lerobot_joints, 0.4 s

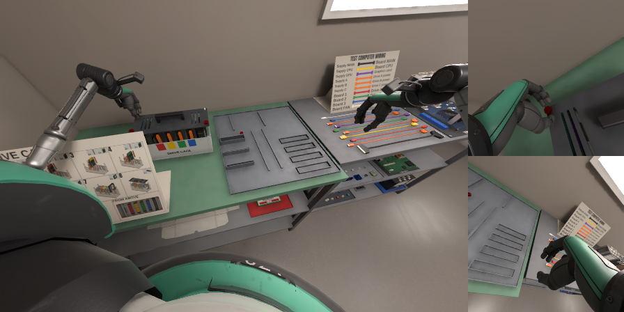R joints 52 38 -28 83 49 -79 3, 609 -274 236, 0 -1 -100, 96 27 -1, 28, tips 15 25 124, 24 68 125, 7 68 125, -10 40 66, -21 39 60. L joints 21 56 2 83 36 -75 28, 505 577 186, -1 1 -100, -82 -58 0, 25, tips 15 -27 124, 24 -66 125, 6 -67 125, -10 -40 65, -21 -40 59. Torso joints 367. Base. Head 17 49. Camera 85 22 571, 61 19 -77, 28 -96 -1
{"right_j1.pos": 51.5, "right_j2.pos": 37.9, "right_j3.pos": -27.7, "right_j4.pos": 82.8, "right_j5.pos": 49.1, "right_j6.pos": -78.7, "right_j7.pos": 2.6, "right_grip.pos": 29, "right_thumb_x.pos": 14.9, "right_thumb_y.pos": 25.5, "right_thumb_z.pos": 124.0, "right_index_x.pos": 23.8, "right_index_y.pos": 68.0, "right_index_z.pos": 125.3, "right_middle_x.pos": 6.6, "right_middle_y.pos": 68.3, "right_middle_z.pos": 125.5, "right_ring_x.pos": -9.8, "right_ring_y.pos": 40.0, "right_ring_z.pos": 65.9, "right_little_x.pos": -21.4, "right_little_y.pos": 38.8, "right_little_z.pos": 59.8, "left_j1.pos": 21.1, "left_j2.pos": 56.4, "left_j3.pos": 1.8, "left_j4.pos": 83.2, "left_j5.pos": 36.3, "left_j6.pos": -74.7, "left_j7.pos": 27.9, "left_grip.pos": 26, "left_thumb_x.pos": 14.8, "left_thumb_y.pos": -26.8, "left_thumb_z.pos": 123.9, "left_index_x.pos": 24.1, "left_index_y.pos": -65.8, "left_index_z.pos": 125.1, "left_middle_x.pos": 6.4, "left_middle_y.pos": -66.9, "left_middle_z.pos": 125.3, "left_ring_x.pos": -10.1, "left_ring_y.pos": -40.0, "left_ring_z.pos": 65.0, "left_little_x.pos": -21.4, "left_little_y.pos": -39.6, "left_little_z.pos": 58.5, "t1.pos": 367.3, "forward.pos": 0.0, "left.pos": 0.0, "turn_left.pos": 0.0, "pan.pos": 16.5, "tilt.pos": 48.7}

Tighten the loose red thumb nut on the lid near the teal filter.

{"right_j1.pos": 51.5, "right_j2.pos": 37.9, "right_j3.pos": -27.7, "right_j4.pos": 82.7, "right_j5.pos": 49.1, "right_j6.pos": -78.7, "right_j7.pos": 2.6, "right_grip.pos": 29, "right_thumb_x.pos": 15.1, "right_thumb_y.pos": 25.0, "right_thumb_z.pos": 124.0, "right_index_x.pos": 23.8, "right_index_y.pos": 67.4, "right_index_z.pos": 125.2, "right_middle_x.pos": 6.6, "right_middle_y.pos": 68.1, "right_middle_z.pos": 125.5, "right_ring_x.pos": -9.9, "right_ring_y.pos": 40.0, "right_ring_z.pos": 65.7, "right_little_x.pos": -21.0, "right_little_y.pos": 39.3, "right_little_z.pos": 59.4, "left_j1.pos": 40.9, "left_j2.pos": 44.0, "left_j3.pos": -10.2, "left_j4.pos": 71.0, "left_j5.pos": 5.0, "left_j6.pos": -100.6, "left_j7.pos": 72.4, "left_grip.pos": 16, "left_thumb_x.pos": 14.8, "left_thumb_y.pos": -30.8, "left_thumb_z.pos": 123.9, "left_index_x.pos": 24.1, "left_index_y.pos": -61.8, "left_index_z.pos": 125.1, "left_middle_x.pos": 6.4, "left_middle_y.pos": -60.4, "left_middle_z.pos": 125.4, "left_ring_x.pos": -10.4, "left_ring_y.pos": -40.1, "left_ring_z.pos": 65.1, "left_little_x.pos": -21.3, "left_little_y.pos": -39.6, "left_little_z.pos": 59.5, "t1.pos": 367.3, "forward.pos": 0.0, "left.pos": 0.0, "turn_left.pos": 0.0, "pan.pos": 16.5, "tilt.pos": 48.5}
